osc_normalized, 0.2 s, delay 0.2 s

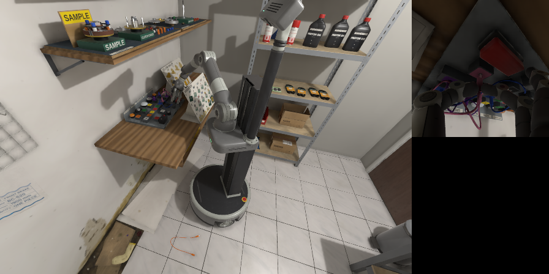R 375 -628 927, 54 10 -84, -23 97 -4, 3, tips 0 -15 159, 30 95 176, 0 11 161, -30 94 177. Base. Camera 379 812 1689, -18 -72 -67, -98 20 5

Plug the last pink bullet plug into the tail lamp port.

[-0.019, -0.006, -0.008, 0.000, 0.000, 0.000, 1.00, 0.000, 0.000, 0.000, 0.000, 0.000, 0.000, 0.000, 0.000, 0.000, 0.000, 0.000, 0.000, 0.000, 0.000, 0.000]
